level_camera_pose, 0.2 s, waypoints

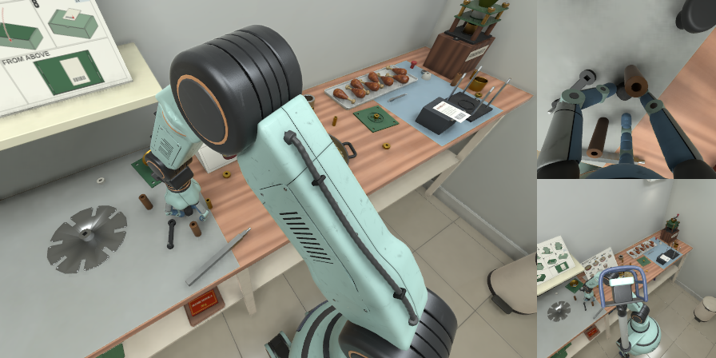R -240 648 388, -9 99 8, 86 3 51, 44, tips 0 -25 146, 14 15 156, -39 22 147. Base. Head -32 52. Camera 670, 0 79 62, 100 0 0
R440662347491599508586503551044t500500500i500500500m500500500 B500500500 E500500

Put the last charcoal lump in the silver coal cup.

R440662347491599508586504551044i501500500
